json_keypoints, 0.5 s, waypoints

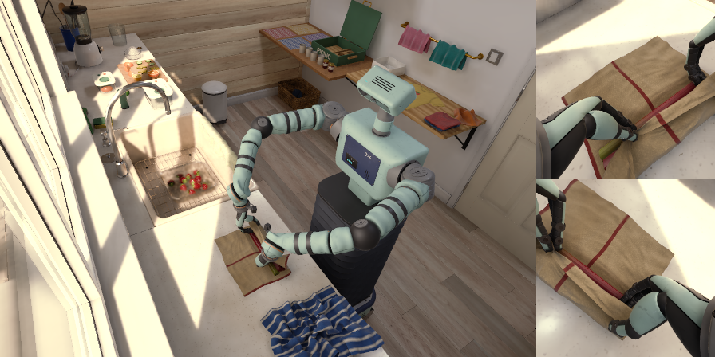R 483 -97 949, -68 21 -70, 71 -8 -70, 28, tips 13 18 105, 17 59 104, 3 57 103. L 506 57 942, -61 -28 -74, -79 9 61, 0, tips 13 -35 106, 19 -45 106, 3 -41 105. Base. Camera 966 700 2063, -41 -62 -67, -86 51 6
{"right": {"points": [564.4, -122.6, 1033.8, 466.2, -95.2, 966.2, 499.8, -98.8, 932.7], "thumb": [12.6, 17.7, 104.6], "index": [17.4, 58.9, 104.2], "middle": [3.5, 57.0, 103.2]}, "left": {"points": [578.6, 90.7, 1031.5, 497.8, 58.2, 948.4, 513.5, 56.4, 936.2], "thumb": [12.8, -34.9, 105.7], "index": [18.8, -44.9, 106.3], "middle": [3.4, -41.4, 105.5]}, "base": [0.0, 0.0, 0.000]}

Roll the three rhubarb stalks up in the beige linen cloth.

{"right": {"points": [566.7, -122.8, 1031.1, 461.8, -94.7, 970.3, 507.9, -99.6, 923.9], "thumb": [12.6, 13.7, 104.6], "index": [17.4, 73.6, 106.2], "middle": [4.5, 78.9, 107.1]}, "left": {"points": [579.6, 90.3, 1030.4, 498.7, 57.9, 947.3, 514.4, 56.1, 935.1], "thumb": [13.2, -48.1, 101.8], "index": [16.8, -36.5, 103.3], "middle": [3.6, -39.2, 104.3]}, "base": [0.0, -0.1, 0.000]}
